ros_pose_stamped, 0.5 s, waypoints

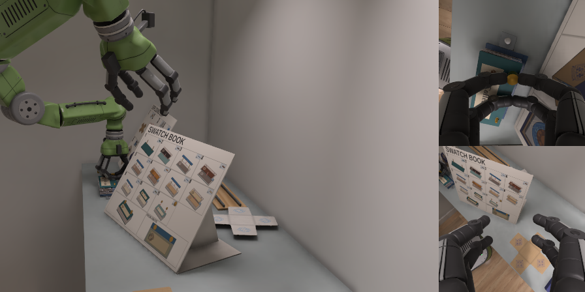R 553 -199 400, 33 52 -79, 84 -54 0, 63, tips 18 -40 147, 18 40 147, -18 40 147, -18 -40 147. L 389 464 30, 0 0 -100, 87 49 0, 10, tips 18 13 131, 18 -12 131, -18 -4 130, -18 7 130. Base. Camera 604 -985 496, 10 97 -22, 99 -9 6
right_pose: {position: {x: 0.5530, y: -0.1993, z: 0.3999}, orientation: {x: -0.830, y: -0.454, z: -0.282, w: 0.156}}
right_gripper: {position: 0.0633}
right_thumb: {thumb_x: 0.0184, thumb_y: -0.0397, thumb_z: 0.1465}
right_index: {index_x: 0.0184, index_y: 0.0396, index_z: 0.1468}
right_middle: {middle_x: -0.0184, middle_y: 0.0397, middle_z: 0.1466}
right_ring: {ring_x: -0.0184, ring_y: -0.0399, ring_z: 0.1467}
left_pose: {position: {x: 0.3894, y: 0.4638, z: 0.0301}, orientation: {x: 0.507, y: 0.862, z: 0.000, w: 0.000}}
left_gripper: {position: 0.0098}
left_thumb: {thumb_x: 0.0184, thumb_y: 0.0134, thumb_z: 0.1305}
left_index: {index_x: 0.0184, index_y: -0.0124, index_z: 0.1310}
left_middle: {middle_x: -0.0184, middle_y: -0.0041, middle_z: 0.1304}
left_ring: {ring_x: -0.0184, ring_y: 0.0073, ring_z: 0.1303}
base: {forward: 0.0000, left: 0.0000, turn_left: 0.000}

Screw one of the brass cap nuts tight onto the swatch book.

right_pose: {position: {x: 0.5532, y: -0.1992, z: 0.3998}, orientation: {x: -0.830, y: -0.454, z: -0.282, w: 0.156}}
right_gripper: {position: 0.0641}
right_thumb: {thumb_x: 0.0184, thumb_y: -0.0399, thumb_z: 0.1465}
right_index: {index_x: 0.0184, index_y: 0.0404, index_z: 0.1467}
right_middle: {middle_x: -0.0184, middle_y: 0.0393, middle_z: 0.1462}
right_ring: {ring_x: -0.0184, ring_y: -0.0393, ring_z: 0.1469}
left_pose: {position: {x: 0.3876, y: 0.4634, z: 0.0302}, orientation: {x: 0.555, y: 0.832, z: 0.001, w: 0.000}}
left_gripper: {position: 0.0183}
left_thumb: {thumb_x: 0.0184, thumb_y: 0.0193, thumb_z: 0.1310}
left_index: {index_x: 0.0184, index_y: -0.0175, index_z: 0.1314}
left_middle: {middle_x: -0.0184, middle_y: -0.0101, middle_z: 0.1310}
left_ring: {ring_x: -0.0184, ring_y: 0.0134, ring_z: 0.1309}
base: {forward: -0.0001, left: 0.0000, turn_left: 0.000}
